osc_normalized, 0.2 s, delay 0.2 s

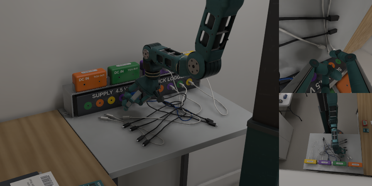R 473 -13 870, 43 49 -76, 50 57 65, 33, tips 0 30 107, 19 11 152, -19 11 153. Base. Camera -411 1004 1563, 57 -70 -43, -77 -63 0

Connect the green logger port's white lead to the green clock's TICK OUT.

[-0.028, 0.008, -0.044, -0.019, 0.003, -0.067, 0.56, 0.000, 0.000, 0.000, 0.000, 0.000, 0.000, 0.000, 0.000, 0.000, 0.000, 0.000, 0.000]
